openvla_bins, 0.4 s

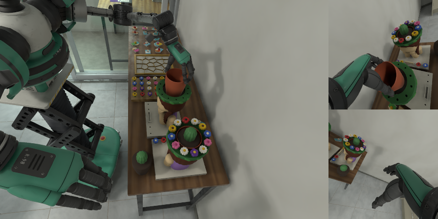R -171 136 333, -10 63 77, 99 11 4, 96, tips 15 -12 123, 21 106 124, 4 106 125, -13 107 122, -28 104 102. L 53 -148 753, -8 65 76, -79 -50 34, 93, tips 15 7 124, 21 -101 126, 4 -101 126, -13 -97 121, -28 -96 106. Base. Camera 814, 10 -63 -77

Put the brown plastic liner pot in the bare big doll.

128 128 128 128 128 128 255 128 128 128 128 128 128 128 128 128 128 128 128 128 128 128 124 152 157 128 128 128 208 128 128 128 128 128 128 128 128 128 128 128 128 128 128 128 128 128 128
